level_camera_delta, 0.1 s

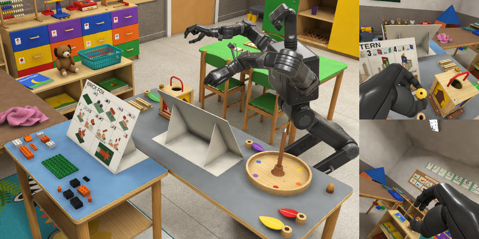R 63 741 2193, -76 64 10, -64 -77 8, 26, tips 15 26 124, 24 67 126, 6 67 126, -10 41 66, -21 40 60. L 156 819 1779, -40 74 54, 80 0 60, 9, tips 15 -30 124, 15 -63 126, 7 -45 63, -10 -43 56, -22 -42 51. Base. Camera 1812, 1 51 86, 100 -2 0

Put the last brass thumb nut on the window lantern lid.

R500500501500500500501t500500500i500500501l499500499 L500500501500500500491t501486496i502514496m500501501r500501500l501500500 B514447521
